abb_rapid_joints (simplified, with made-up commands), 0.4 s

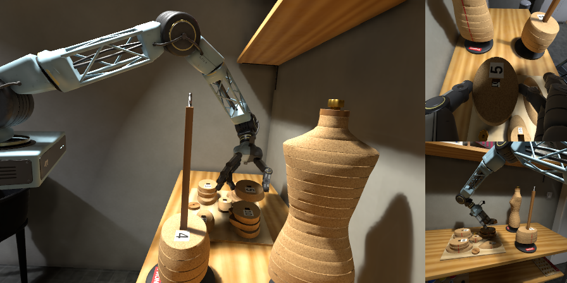R joints 5 58 21 78 -53 85 -119, 772 -83 162, -29 -65 -71, -90 43 -2, 92, tips 0 -60 176, 30 104 172, 0 55 178, -30 106 171. Torso joints 529. Camera 329 -734 449, 40 90 -17, 92 -40 7
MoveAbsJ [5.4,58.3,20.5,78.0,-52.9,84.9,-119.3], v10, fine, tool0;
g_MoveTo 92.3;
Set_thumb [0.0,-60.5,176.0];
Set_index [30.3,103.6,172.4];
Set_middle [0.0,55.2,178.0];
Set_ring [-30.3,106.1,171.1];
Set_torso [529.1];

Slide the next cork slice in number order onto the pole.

MoveAbsJ [8.8,47.0,21.7,88.1,-51.6,85.1,-121.4], v300, fine, tool0;
g_MoveTo 77.3;
Set_thumb [0.0,-50.9,176.0];
Set_index [30.3,97.4,175.1];
Set_middle [0.0,41.6,177.0];
Set_ring [-30.3,99.3,174.3];
Set_torso [528.2];
